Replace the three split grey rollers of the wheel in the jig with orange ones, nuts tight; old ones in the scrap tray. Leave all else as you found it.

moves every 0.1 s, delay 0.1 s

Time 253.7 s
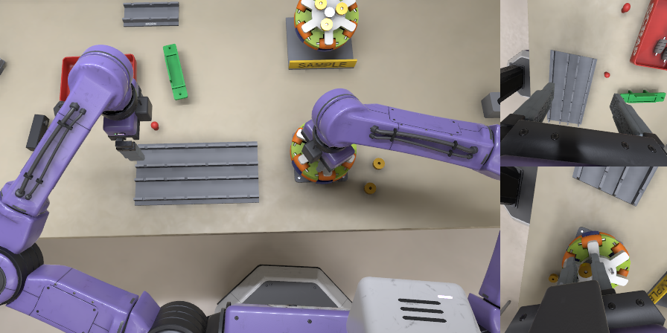C574 R531721315498600499446500584032e613668290 L442701323500600500497500600094e400677257

R501500501501500498500
hold
hold
hold
R504501500500481500500
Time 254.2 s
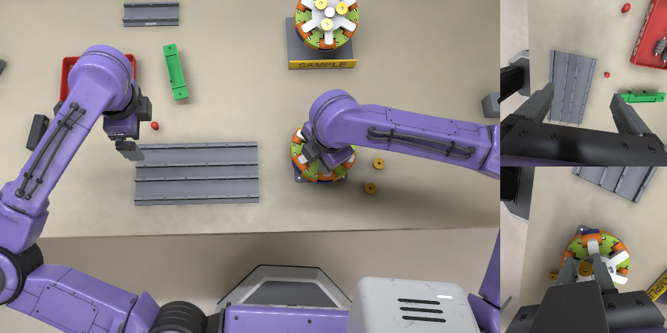C574 R532721315501600500446500584032e612667290 L442701323500600500497500600094e400677257

R507501501500463500500e506518503
R508501501500449500500e507524504
R507501501500447500500e505524504
R506501501500446499500e503524504
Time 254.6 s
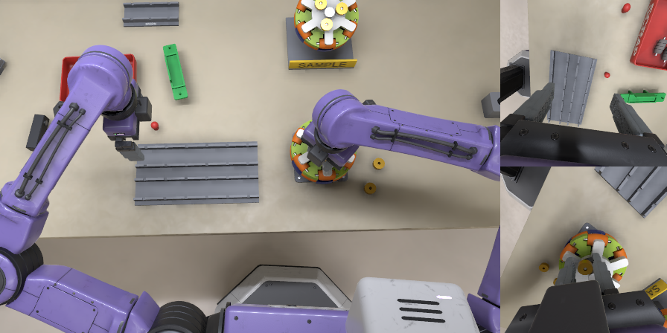C574 R534721315500600500415500553032e614674291 L442701323500600500497500600094e400677257

R504501501500446499500e501525504
R504501501500446500500e501524503
R503501501499450500500e498521503
R502501501500465500500
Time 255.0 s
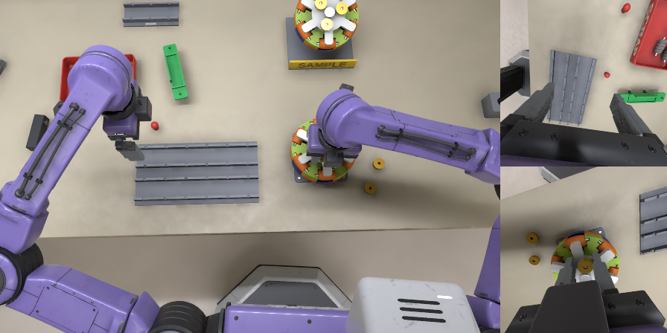C574 R535721316501600501400501498032e614680292 L442701323500600500497500600094e400677257

hold
R500500500500495500500
R500500500
hold
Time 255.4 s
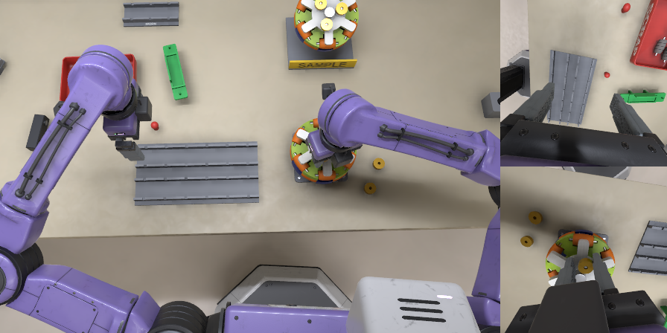C574 R536721316500600501406501467032e614684293 L442701323500600500497500600094e400677257

R500500500500501500485
R500500500500502500500
R501500500500504500500
R502500500500507500500
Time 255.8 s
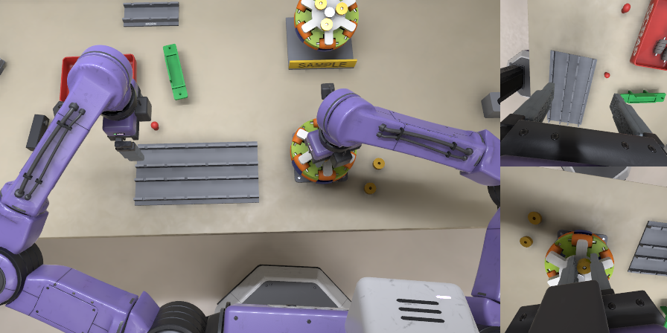C574 R535721316501600500405501468024e614684293 L442701323500600500497500600094e400677257

R502500500500510500500
R501500501501513500500
R501500501501516499504
R501500501501517499500
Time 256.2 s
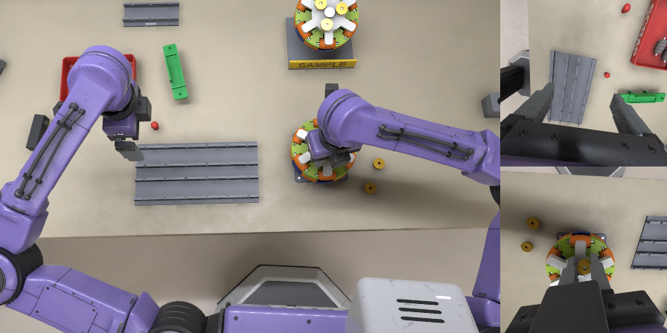C574 R535722316500600500402500480024e614682292 L442701323500600500497500600094e400677257

R501500501500518499500e501493499
R501500501500518500500
R501500500500498500500
hold
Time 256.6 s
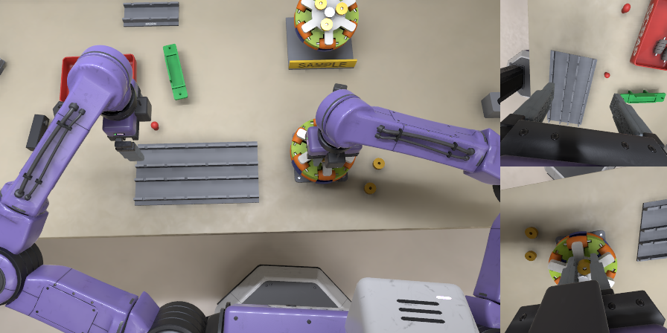C574 R535722316500600500400500497024e614680292 L442701323500600500497500600094e400677257

hold
hold
hold
R501500500500499500515
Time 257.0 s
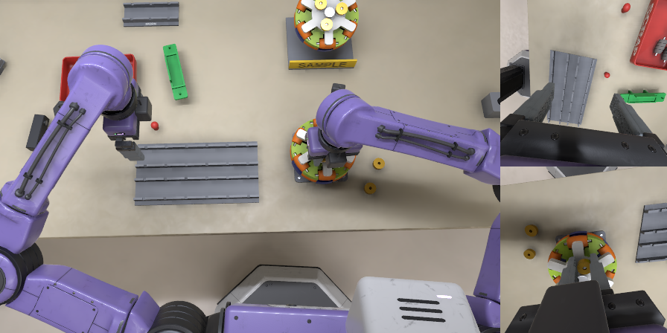C574 R535722316500600500400500490023e614681292 L442701323500600500497500600094e400677257

R501500500500499500509
hold
hold
R500498500
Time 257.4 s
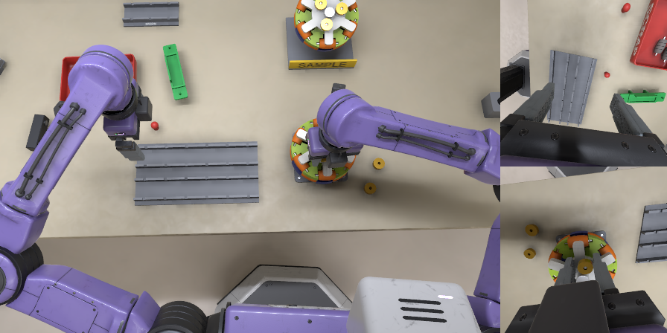C574 R535722316500600500401500489032e614681292 L442701323500600500497500600094e400677257

R500489500
R503479500500501500500
R520477503500505500500
R541482507500510500500e531490485
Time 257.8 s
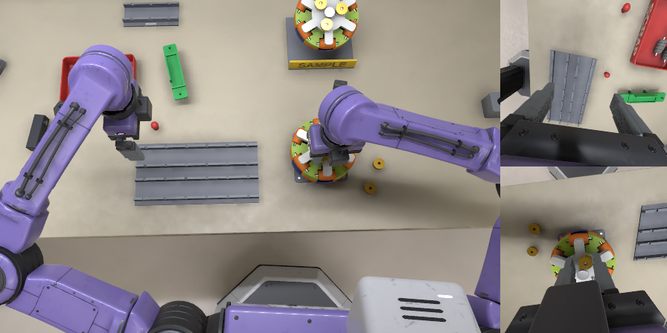C574 R537716316500600500400500491032e615677291 L442701323500600500497500600094e400677257

R559490510500513500500e545499478
R567497511500515500506e549503473
R567506511500515500500e547508471
R561517510500514500500e541514472
